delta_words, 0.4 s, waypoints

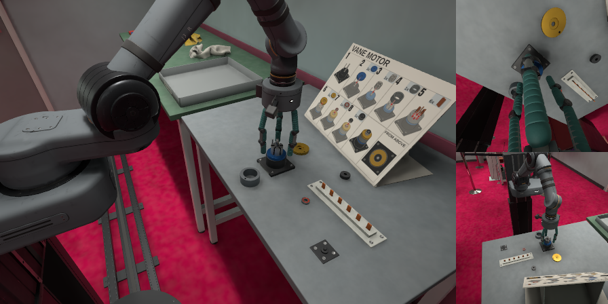R 124 462 636, 0 100 0, 95 0 32, 71. Base. Camera 535, -3 60 80, 100 5 0

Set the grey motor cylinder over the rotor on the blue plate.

R left 3 up 44 near 2 B500500500
